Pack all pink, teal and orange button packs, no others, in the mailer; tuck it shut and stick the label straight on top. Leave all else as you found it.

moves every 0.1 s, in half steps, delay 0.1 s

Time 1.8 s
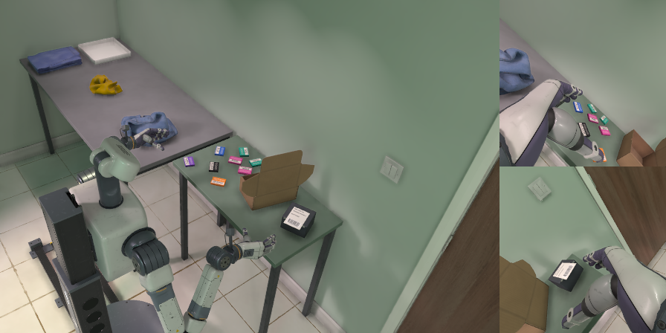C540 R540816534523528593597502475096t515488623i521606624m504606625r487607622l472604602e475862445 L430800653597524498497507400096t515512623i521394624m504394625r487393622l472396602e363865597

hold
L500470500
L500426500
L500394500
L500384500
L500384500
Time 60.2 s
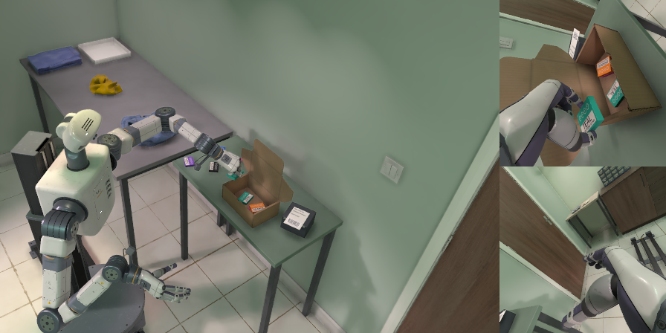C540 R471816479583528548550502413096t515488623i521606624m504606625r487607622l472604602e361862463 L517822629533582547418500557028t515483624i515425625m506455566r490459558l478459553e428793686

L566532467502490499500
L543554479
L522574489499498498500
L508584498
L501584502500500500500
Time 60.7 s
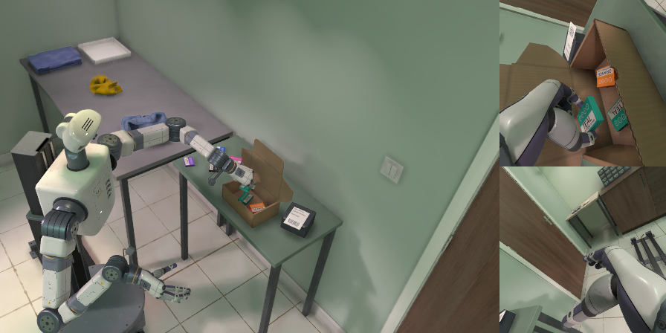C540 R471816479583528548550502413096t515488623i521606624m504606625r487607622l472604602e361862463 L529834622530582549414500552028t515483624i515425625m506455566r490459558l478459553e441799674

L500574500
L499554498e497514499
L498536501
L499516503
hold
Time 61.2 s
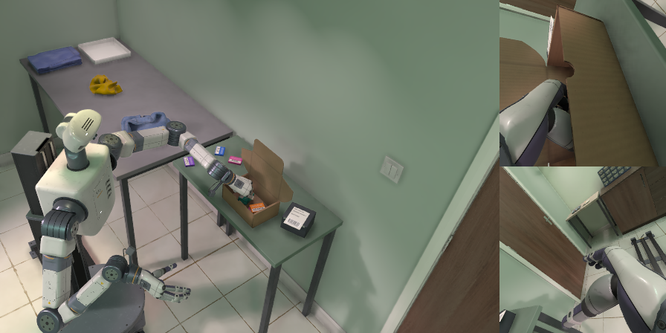C540 R471816479583528548550501413096t515488623i521606624m504606625r487607622l472604602e361862463 L529849622530582549414500552028t515483624i515425625m506455566r490459558l478459553e440804673

hold
Lt500495500i501505500
Lt500498500i500502500
Lt500501500i500499500
Lt500503500i500497500
Lt500505500i500495500
Lt500505500i500494500m500501504r500500502l500500502
Lt500502500i500496500m500501505r500500504l500500503
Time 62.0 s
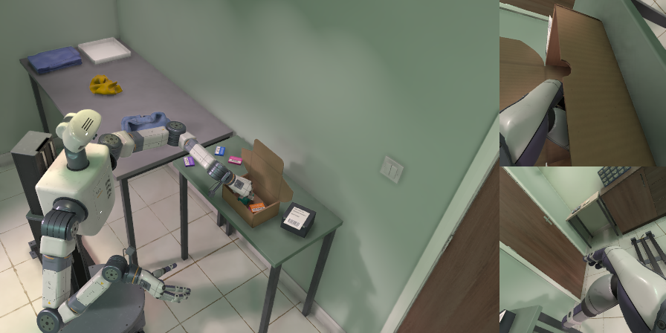C540 R471816479583528548550502413096t515488623i521606624m504606625r487607622l472604602e361862463 L529849622530582549414500552034t515488624i515421626m506455566r490459559l478459553e440805674

Lm500500506l500501503
L500496500t500501500i500499500m500500504r500500503l500500503
L500476500t500501500m500500503r500500502
L500450500r500500502l500500502
L500422500r500500502
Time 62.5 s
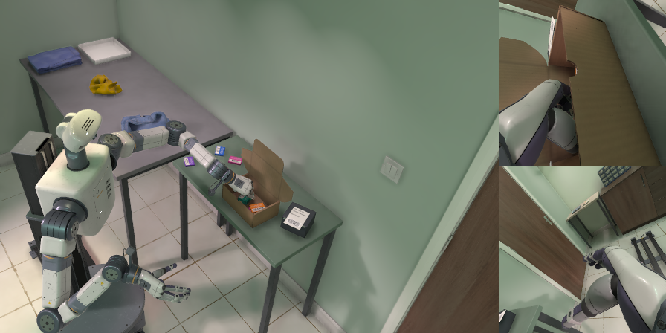C540 R471816479583528548550502413096t515488623i521606624m504606625r487607622l472604602e361862463 L529846622530582549415500552037t515490624i515417626m506456574r490459563l478460558e440804674

L500404500t500506500i500494500
L492404506t500511500i500488500l501501501
L479420517500498500500r500501501
L460446537500494500500e471472532
L442470555500492500500
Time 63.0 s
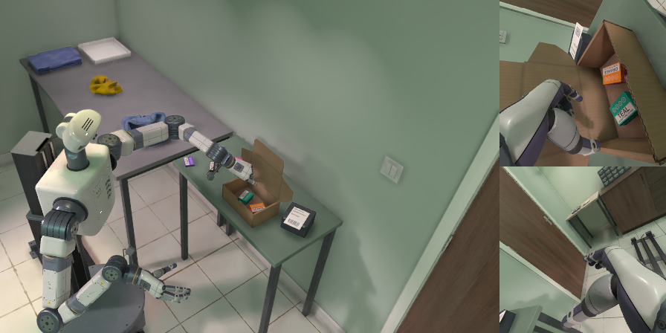C540 R471816478583528548550502413096t515488623i521606624m504606625r487607622l472604602e361862463 L526824625530582549414500551053t515500624i515406626m506456574r490460566l478461559e440797675

L429488568500492500500
L424496573500490500500
L423498574500490500500
L422498572501490502500
L424498573501490502500
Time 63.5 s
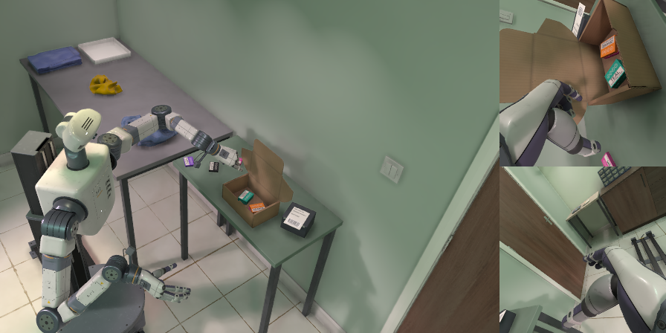C540 R471816479583528548550502413096t515488623i521606624m504606625r487607622l472604602e361862463 L508821643526582551410501544054t515501624i515406626m506456574r490460566l479461559e423793689

L433500573499490503500
L448502575498490501500
L470502575500492500500
L498506577500492500500
L521508579501490502500
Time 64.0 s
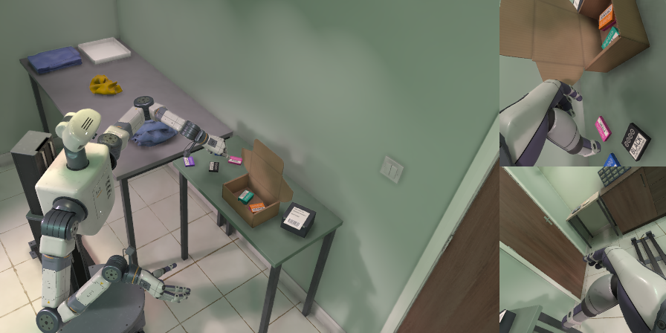C540 R470816479583528548550501413096t515488623i521606624m504606625r487607622l472604602e361862463 L494821662521582553407501537054t515501624i515406626m506456574r490460566l479461559e401789699

L544514581500490500500
L559522580500490500500
L561536575500490500500
L561546570500492500500
L557560566502492499500
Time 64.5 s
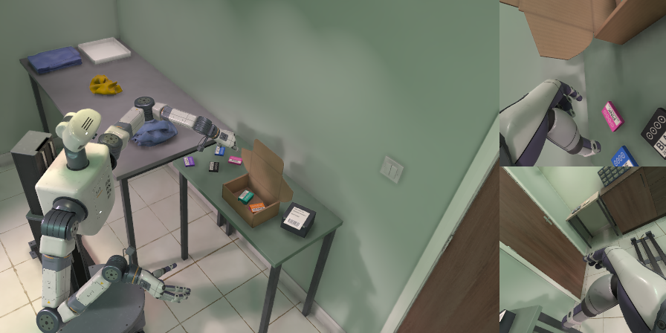C540 R471816479583528548550502413096t515488623i521606624m504606625r487607622l472604602e361862463 L507827682516582555404500528054t515501624i515406626m506456574r490460566l479461559e401790699

L549564558502492499500
L530544534
hold
hold
hold
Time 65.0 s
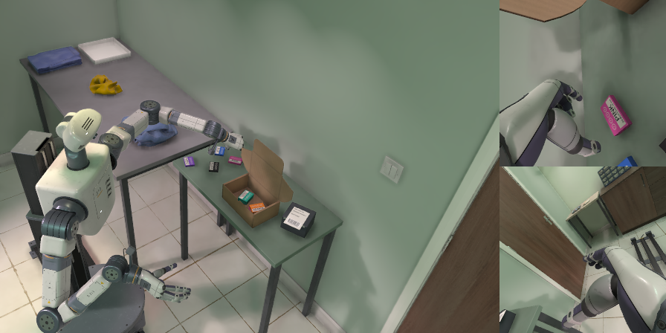C540 R471816479583528548550501413096t515488623i521606624m504606625r487607622l472604602e361862463 L515838692514582556403500524054t515501624i515406626m506456574r490460566l479461559e407793697

hold
L500524500500498500500
L498546501
L498558501
L500554500
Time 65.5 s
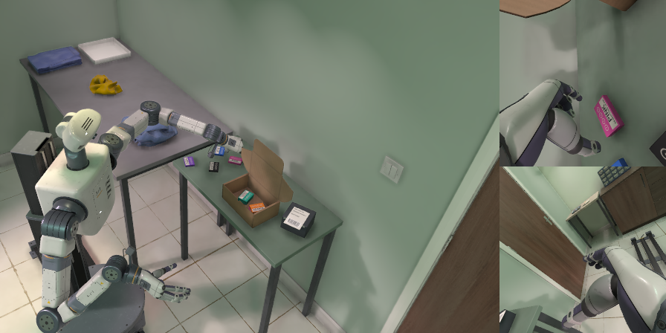C540 R471816479583528548550502413096t515488623i521606624m504606625r487607622l472604602e361862463 L515843692513582556403500523054t515501624i515406626m506456574r490460566l479461559e407794697

L500542500e508502498
L500528500
L500518500
L500518500
L500512500
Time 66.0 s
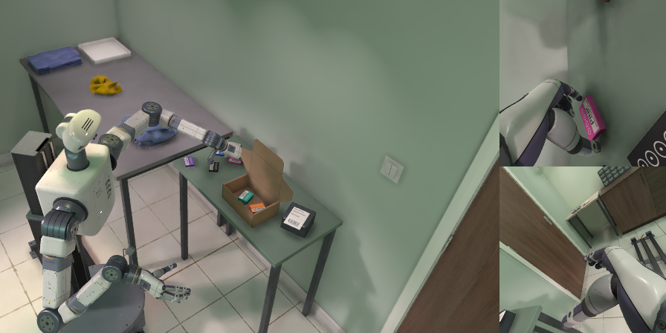C540 R471816478583528548550502413096t515488623i521606624m504606625r487607622l472604602e361862463 L514852692513582556403500523054t515501624i515406626m506456574r490460566l479461559e408795696

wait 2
Lt500494500i500504500
hold
Lt500494500i500504500
Lt500494500i500504500
Lt501494500i500504500
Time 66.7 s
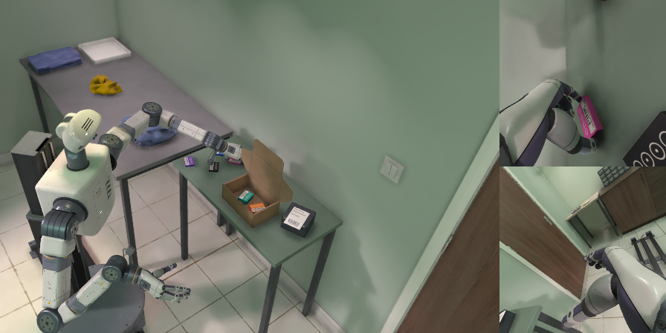C540 R471816479583528548550501413096t515488623i521606624m504606625r487607622l472604602e361862463 L515853692513582556403500523047t514495624i515409626m506456574r490460566l479461559e408795696

Lt501495500i500504500
Lt501500500i500504500
Lt501496500
Lt501493500i501506500m500500497r500500497l500500498
Ll501500497
Lt501492500i501506500m500500497r500500497
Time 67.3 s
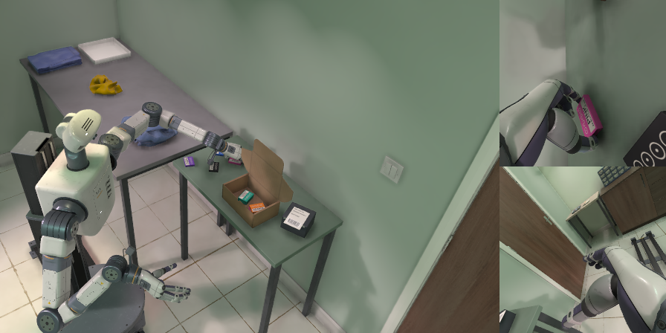C540 R471816479583528548550502413096t515488623i521606624m504606625r487607622l472604602e361862463 L515853692513582556403500523042t514492624i515413625m506456572r490460564l478461558e408795696

Lt501492500m500500497r500500497l501499498
Li500507500m500500497r500500497l500500498
Lm500500497l500500498
Lm500500497r500499498l500499498
hold
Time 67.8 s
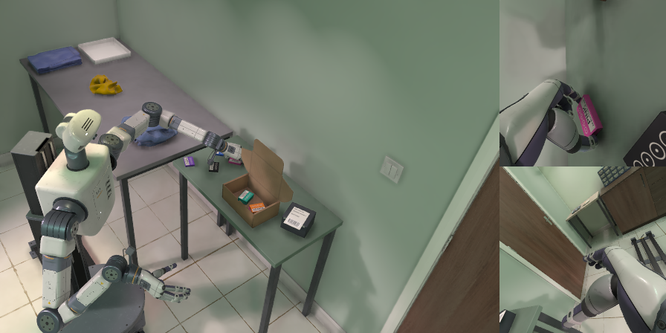C540 R471816479583528548550502413096t515488623i521606624m504606625r487607622l472604602e361862463 L515853692513582556403500523041t514491624i515413625m506456568r490460560l479460555e408795696

L501504502
Lr500499499l500500499
L501504502500498500500
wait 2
L501482502
L500456500
